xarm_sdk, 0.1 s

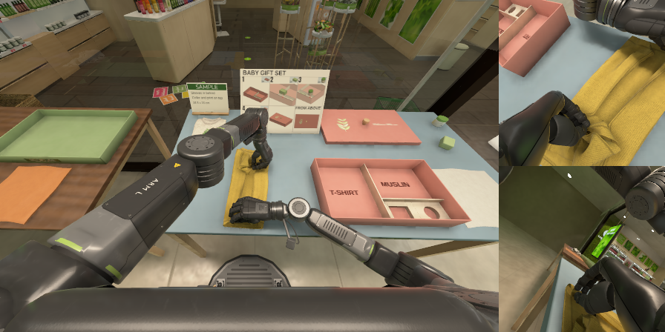R 276 50 28, 2 67 -74, 7 74 67, 0, tips 15 40 124, 21 55 126, 4 55 125, -13 55 122, -29 57 110. L 513 -23 28, 0 43 -90, 42 82 39, 0, tips 12 -45 122, 21 -50 125, 4 -56 125, -13 -55 122, -29 -57 110. Base. Head 0 52. Camera 75 -1 615, 60 0 -80, 0 -100 0
right.set_servo_cartesian([276.0, 50.3, 28.5, 138.1, -1.9, 176.5])
right.set_gripper_position(0)
right.move_thumb(14.7, 39.9, 123.8)
right.move_index(20.9, 54.7, 125.8)
right.move_middle(4.0, 54.9, 125.3)
right.move_ring(-12.8, 55.0, 121.6)
right.move_little(-28.7, 56.9, 109.6)
left.set_servo_cartesian([512.8, -23.3, 28.4, 156.8, -10.3, 157.4])
left.set_gripper_position(0)
left.move_thumb(11.8, -45.2, 122.4)
left.move_index(21.4, -50.1, 125.0)
left.move_middle(3.7, -55.8, 125.2)
left.move_ring(-12.7, -55.0, 121.9)
left.move_little(-28.7, -57.2, 110.2)
base.move(0.0, 0.0, 0.0)
head.move(-0.1, 52.1)

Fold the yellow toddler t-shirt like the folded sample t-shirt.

right.set_servo_cartesian([276.0, 50.4, 28.4, 138.1, -1.9, 176.5])
right.set_gripper_position(207)
right.move_thumb(14.8, 27.2, 124.5)
right.move_index(20.9, 67.5, 126.2)
right.move_middle(3.7, 64.6, 125.8)
right.move_ring(-12.2, 63.4, 121.7)
right.move_little(-27.5, 67.1, 109.5)
left.set_gripper_position(182)
left.move_thumb(15.0, -28.2, 124.7)
left.move_index(22.0, -65.0, 125.7)
left.move_middle(3.4, -65.2, 125.4)
left.move_ring(-12.2, -64.1, 121.0)
left.move_little(-28.7, -66.0, 109.7)
base.move(0.1, 0.2, 0.0)
